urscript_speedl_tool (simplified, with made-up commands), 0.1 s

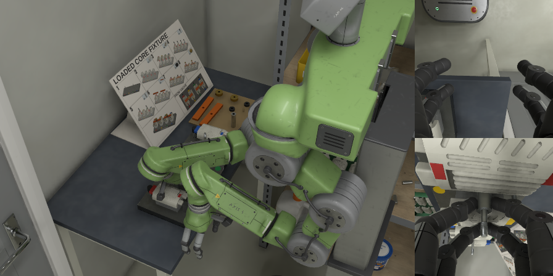R -117 1271 1122, 17 82 55, -96 1 29, 12, tips 19 -13 146, 18 15 146, -18 7 146, -18 -4 146. L -39 1252 869, 1 100 -1, -45 0 -90, 80, tips 19 48 146, 18 -48 146, -18 -48 146, -18 48 147. Base. Camera 1355, -1 70 71, 100 2 0

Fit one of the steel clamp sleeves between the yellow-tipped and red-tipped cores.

right: speedl(in_tool([0.001, 0.004, -0.002, 0.00, 0.00, 0.00]), a=5)
right: rq_move(231)
right: set_thumb([0.000, -0.055, 0.016])
right: set_index([0.000, 0.077, 0.021])
right: set_middle([0.000, 0.076, 0.026])
right: set_ring([0.000, -0.075, 0.026])
left: speedl(in_tool([0.000, 0.000, 0.000, 0.00, 0.00, 0.00]), a=5)
left: rq_move(93)
left: set_thumb([0.000, 0.000, 0.000])
left: set_index([0.000, 0.000, 0.000])
left: set_middle([0.000, 0.000, 0.000])
left: set_ring([0.000, 0.000, 0.000])
set_base([0.000, 0.000, 0.00])
